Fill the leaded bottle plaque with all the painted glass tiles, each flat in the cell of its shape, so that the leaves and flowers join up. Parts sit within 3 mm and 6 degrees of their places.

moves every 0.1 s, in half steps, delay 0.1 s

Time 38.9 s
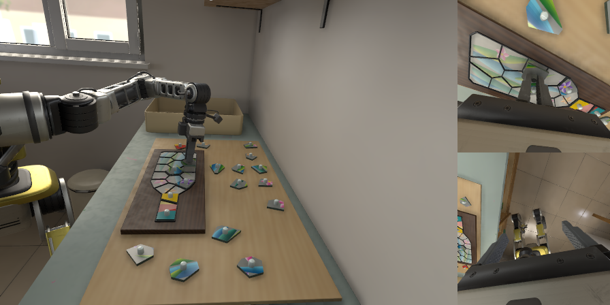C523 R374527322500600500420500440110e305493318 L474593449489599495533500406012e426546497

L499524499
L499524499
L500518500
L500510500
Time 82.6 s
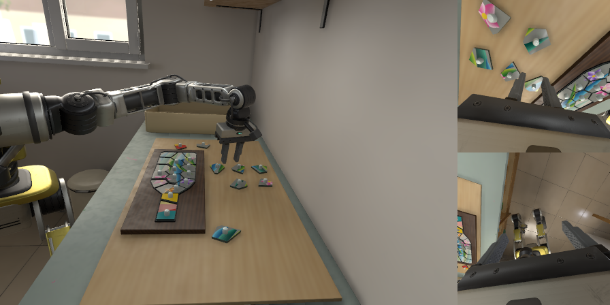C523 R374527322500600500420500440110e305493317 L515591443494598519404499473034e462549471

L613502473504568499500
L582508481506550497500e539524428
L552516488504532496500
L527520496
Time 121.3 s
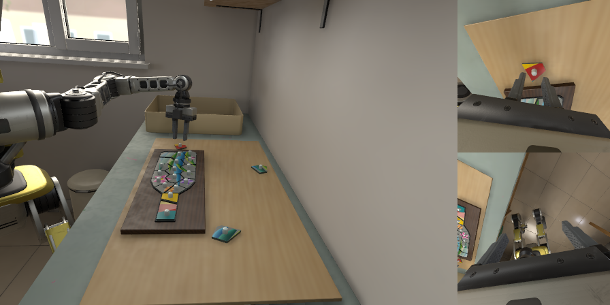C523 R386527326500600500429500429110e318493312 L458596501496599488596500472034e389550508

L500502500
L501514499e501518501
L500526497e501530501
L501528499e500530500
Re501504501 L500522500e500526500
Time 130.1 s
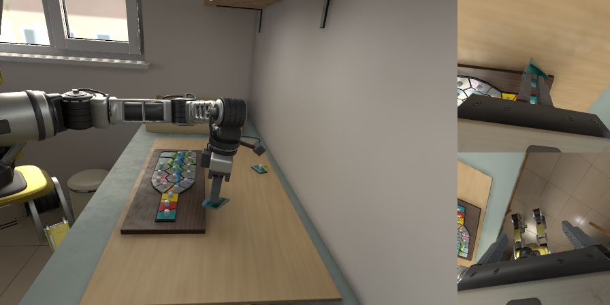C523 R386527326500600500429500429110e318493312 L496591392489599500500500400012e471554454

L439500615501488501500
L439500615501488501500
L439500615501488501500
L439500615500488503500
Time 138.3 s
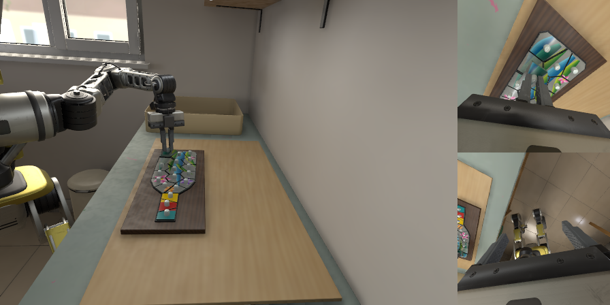C523 R386527326500600500429500429110e318493312 L453592461505599489590500543012e390541507

L494512500
hold
hold
hold
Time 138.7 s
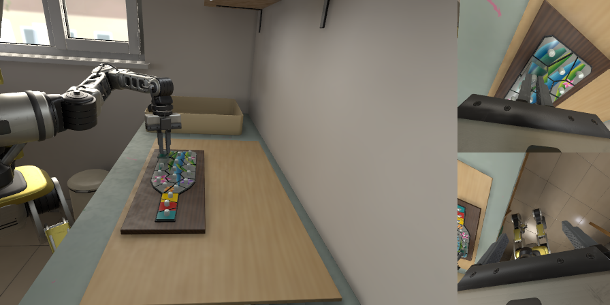C523 R386527326500600500429500429110e318493312 L452593461505599488591500542012e389541507

L500514500
L500526500
L500526500
L500518500
L499512499
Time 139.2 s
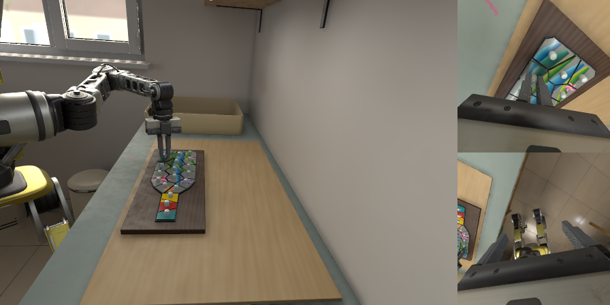C523 R386527326500600500429500429110e318493312 L452598461505599489591500542012e390542507

L500506500
hold
hold
L500502500501500501511
hold
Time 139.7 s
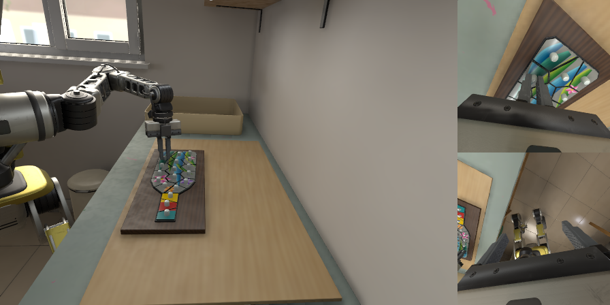C523 R386527326500600500429500429110e318493312 L452599461505599488591500542012e389542507

hold
hold
L500492500
L500478500e499502501
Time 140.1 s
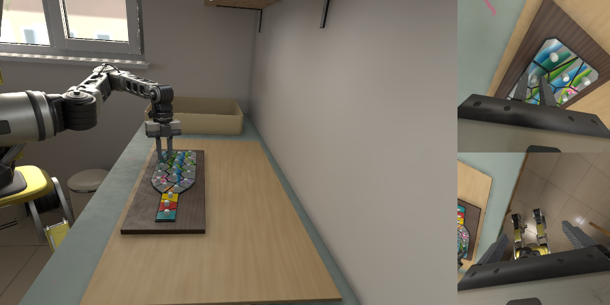C523 R386527326500600500429500429110e318493312 L452599461504599489591501542023e390542507

L500462500e499502501
L500450500
L506434503501500499540
L517416509503500500540
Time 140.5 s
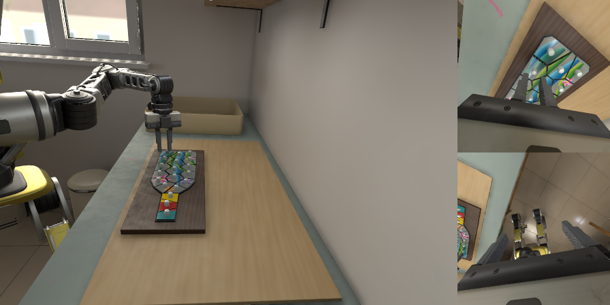C523 R386527326500600500429500429110e318493312 L453588461505599489591500542024e390540507

L535406519503500503540e542474498
L556402529506500503515
L559418529506502503500
L544450522506502503500
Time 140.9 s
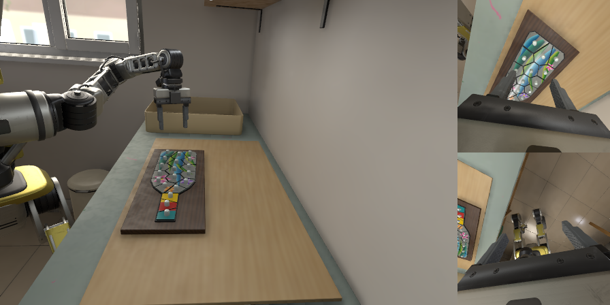C523 R386527326500600500429500429110e318493312 L461570466504600492591500542070e398535507

L525476514504500501500
L511492506
hold
hold
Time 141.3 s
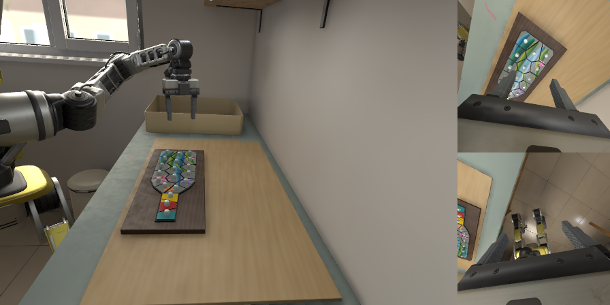C523 R386527326500600500429500429110e318493312 L466565468502600494591500542070e404531505

hold
hold
hold
hold
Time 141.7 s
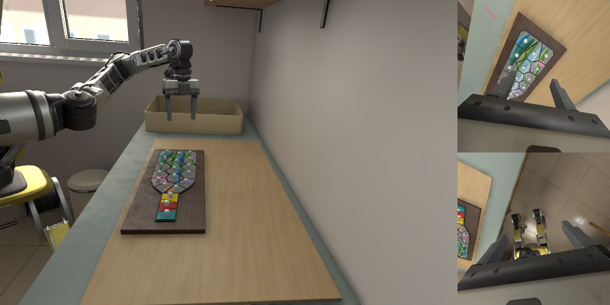C523 R386527326500600500429500429110e318493312 L466565468502600495591500542070e404531505

hold
hold
hold
hold
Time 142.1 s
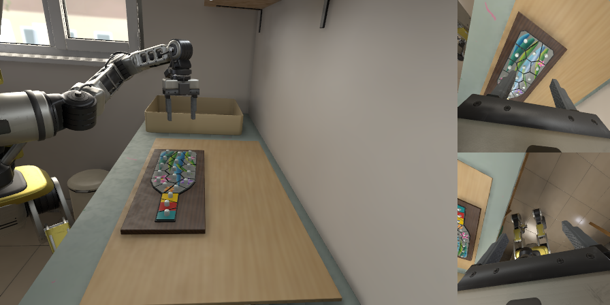C523 R386527326500600500429500429110e318493312 L466565468502600495591500542070e404531505

done
